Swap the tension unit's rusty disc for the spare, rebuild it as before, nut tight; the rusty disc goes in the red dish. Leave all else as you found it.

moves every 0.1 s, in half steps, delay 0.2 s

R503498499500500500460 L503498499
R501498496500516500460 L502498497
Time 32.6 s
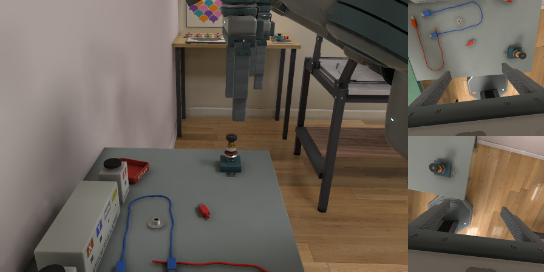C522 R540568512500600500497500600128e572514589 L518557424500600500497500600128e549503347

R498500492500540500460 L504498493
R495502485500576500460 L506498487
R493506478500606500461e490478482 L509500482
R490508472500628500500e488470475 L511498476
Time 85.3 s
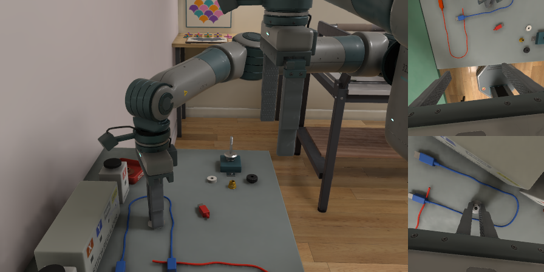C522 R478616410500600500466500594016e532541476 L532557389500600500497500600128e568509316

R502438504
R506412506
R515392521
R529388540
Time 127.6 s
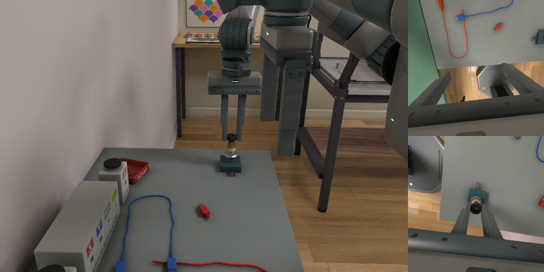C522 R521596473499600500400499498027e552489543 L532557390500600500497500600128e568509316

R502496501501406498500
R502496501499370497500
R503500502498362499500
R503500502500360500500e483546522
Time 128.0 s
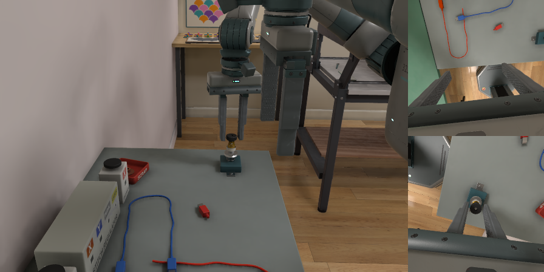C522 R521596473500600500406500467037e550493545 L532557390500600500497500600128e568509316

R503500502500358500500
R503498499500358500500
R503500499500360500500e486540515
R502500501500360500500
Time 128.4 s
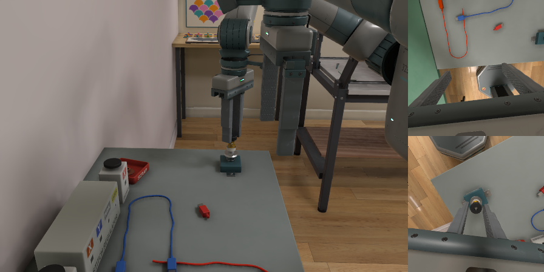C522 R521596473500600500461500408037e547501549 L532557390500600500497500600128e568509316

R502500501499360502500
R502498501500358500500e488536511
R502498501498358499500
R502498501500360500500e490530508
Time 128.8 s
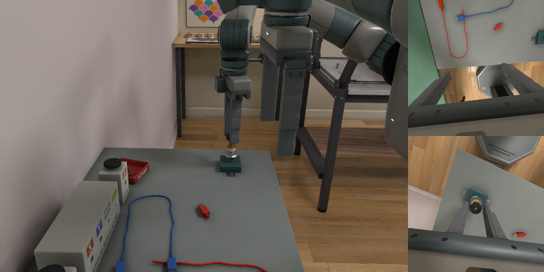C522 R521596473500600500542500409037e545507552 L532557390500600500497500600128e568509316

R502500501498360499500
R502500501500360500500
R502500501500358500500e492528505
R502498501500358500500
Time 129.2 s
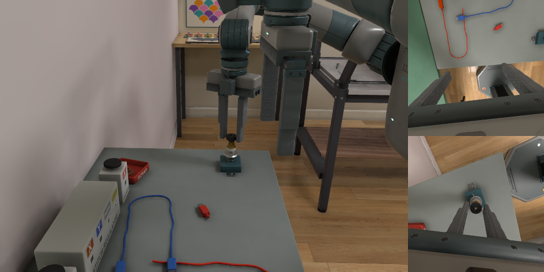C522 R521596473500600500595500470037e544513554 L532557390500600500497500600128e568509316

R502498501500358500500
R503498499500360500500
R502500501500360500500e494526506
R502500501500360500500
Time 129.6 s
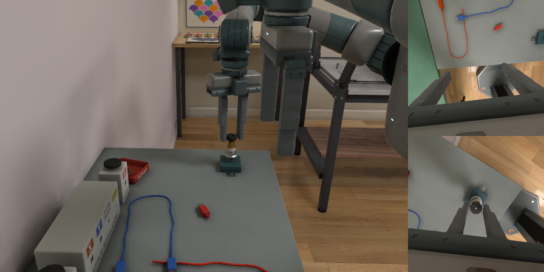C522 R521596473500600501586500551037e543517554 L532557390500600500497500600128e568509316

R502498501500360500500
R503498499500360500500e493526503
R502498501500358500500
R502500501500358500500
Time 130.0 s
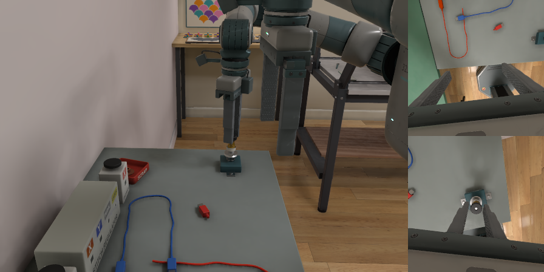C522 R521596473500600500520500598037e542521555 L532557390500600500497500600128e568509316

R502500501500358500500e494526501
R502500501500360500500
R502498501500368500500
R503498499500406500500e497512498
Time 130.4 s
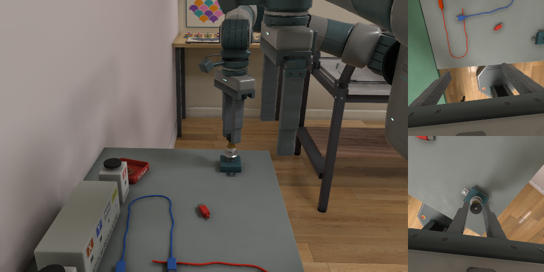C522 R521596473500600500441500581037e541525556 L532557390500600500497500600128e568509316

R503498499500450500500
hold
hold
hold
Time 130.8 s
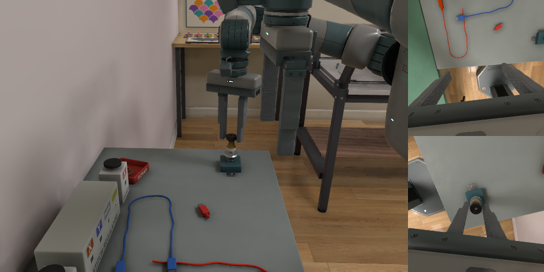C522 R521596473500600500409500541037e541527556 L532557390500600500497500600128e568509316

R502498501500546500480
R502498501500592500500
R502498501500628500500e502484497
R502498501500638500500
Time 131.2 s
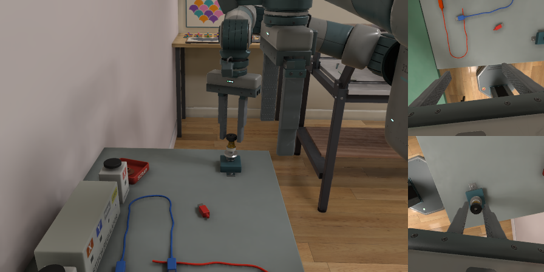C522 R521596473500600500414500551027e541526556 L532557390500600500497500600128e568509316

R503498499500640500500
R503498499500640500500e503476495
R503498499500638500500
R503498499500638500500
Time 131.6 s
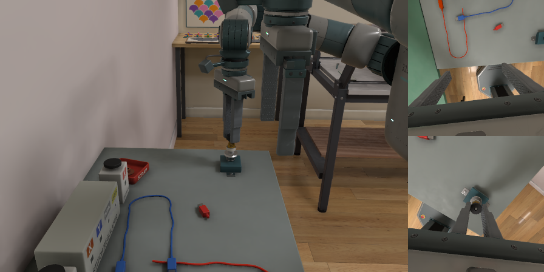C522 R521596473500600500478500597027e542523556 L532557390500600500497500600128e568509316

R503498499500640500500e503480495
R503498499500640500500
R503498499500640500500e504474493
R503498499500638500500
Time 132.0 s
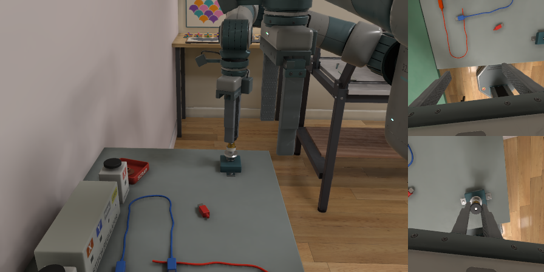C522 R521596473500600500556500583027e543518555 L532557390500600500497500600128e568509316

R503498499500640500500
R503498499500640500500e504476491
R503498499500640500500
R503498499500638500500e506470487
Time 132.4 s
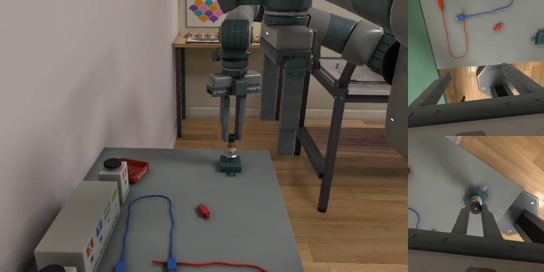C522 R521596473500600500599500515027e543514554 L532557390500600500497500600128e568509316

R503498499500638500500
R501496498500640500500
R501496498500640500500e506470487
R501496498500640500500
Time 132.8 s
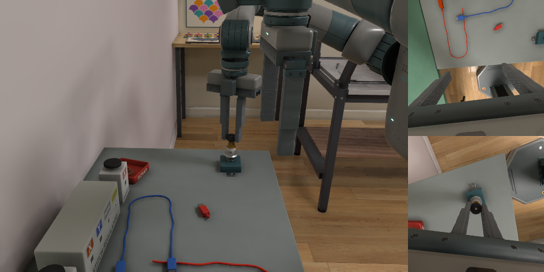C522 R521596473500600500578500438027e545509553 L532557390500600500497500600128e568509316

R501496498500638500500e508464484
R501496498500640500500
R501496498500640500500
R500496500500640500500e509464482
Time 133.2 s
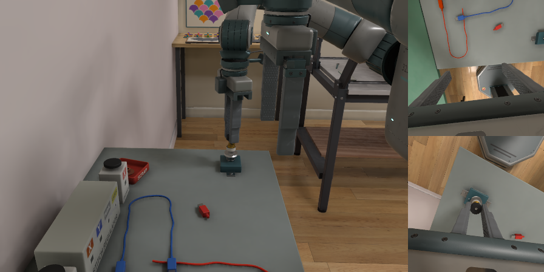C522 R521596473500600500507500400027e546503550 L532557390500600500497500600128e568509316

R500496500500640500500
R502496501500634500500
R502496501500598500500
R502496501500556500500
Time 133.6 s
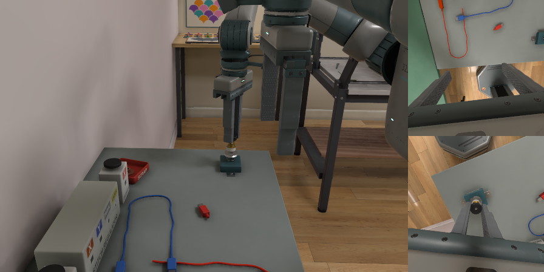C522 R521596473500600500433500425027e548497547 L532557390500600500497500600128e568509316

hold
hold
hold
hold
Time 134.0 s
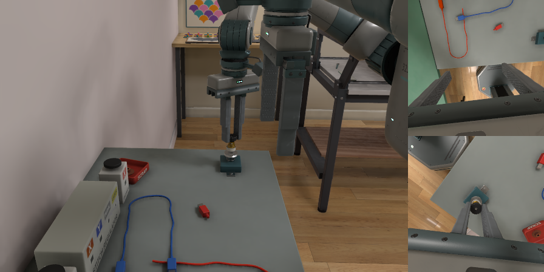C522 R521596473500600500414500449027e549496547 L531557390500600500497500600128e568509316

hold
hold
R502494501
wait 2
R502494501500538500500e505486489
R502494501500570500500
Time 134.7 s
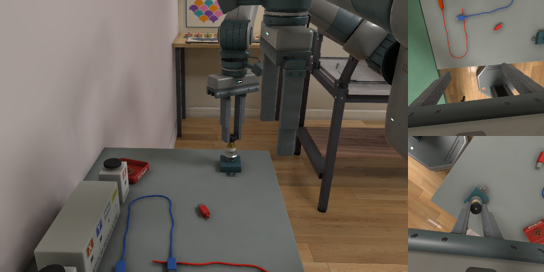C522 R521596473500600500413500450027e549495547 L531557390500600500497500600128e568509316

R502494501500598500500
R502494501500600500500
R502494501500576500500
hold
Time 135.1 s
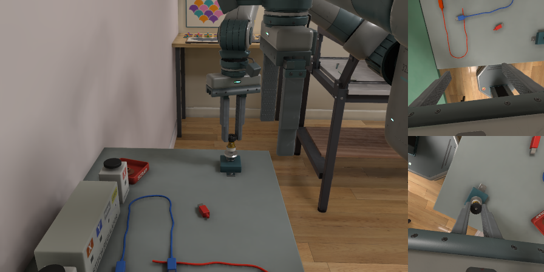C522 R521596473500600500402500482028e550491544 L532557390500600500497500600128e568509316

hold
hold
hold
hold
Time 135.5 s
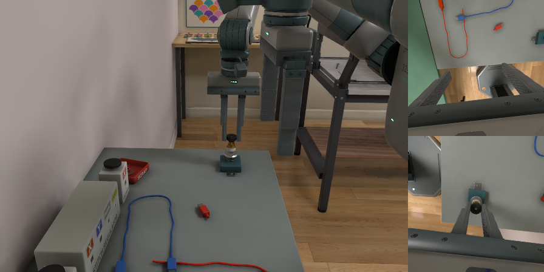C522 R521596473500600500400500506026e551490543 L531557390500600500497500600128e568509316

R502494501500506500527
hold
hold
hold
R502498501
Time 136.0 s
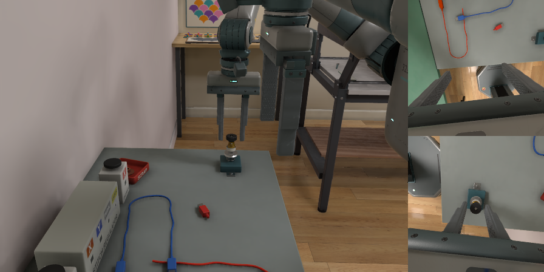C522 R521596473500600500400500508053e551489543 L532557390500600500497500600128e568509316

R502486501
R502468501
R502438501
R503414502
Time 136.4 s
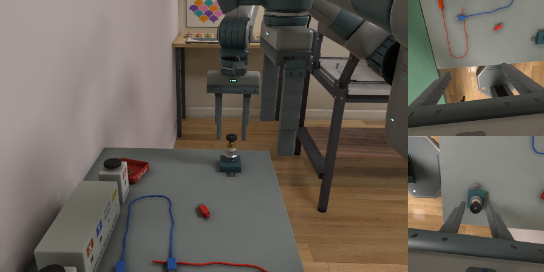C522 R521595473500600500400500509053e552489543 L531557390500600500497500600128e568509316

R503398499
R502398501
R502416501
R502440501
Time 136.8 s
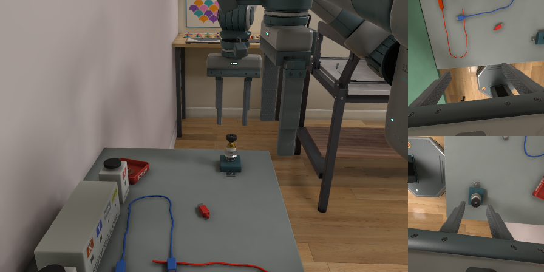C522 R521581473500600500400500509053e557483545 L532557390500600500497500600128e568509316

R502468501
R502486501
hold
hold
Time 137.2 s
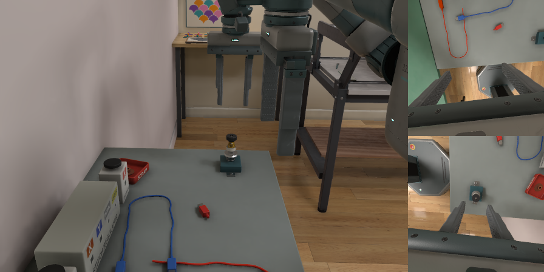C522 R521571473500600500400500509053e560480546 L532557390500600500497500600128e568509316

hold
hold
R502500501
hold
